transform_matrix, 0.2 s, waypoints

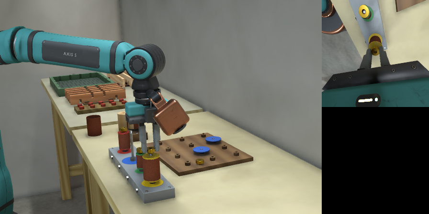R 516 -293 129, 0 0 -100, 100 8 0, 22. Camera 338 -1430 517, 18 95 -24, 98 -19 -5
matrix: -0.083 0.997 0.000 0.516 0.997 0.083 0.003 -0.293 0.002 0.001 -1.000 0.129; gripper: 0.022

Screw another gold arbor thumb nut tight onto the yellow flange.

matrix: 0.529 0.848 0.001 0.516 0.848 -0.529 0.003 -0.293 0.003 -0.001 -1.000 0.128; gripper: 0.000
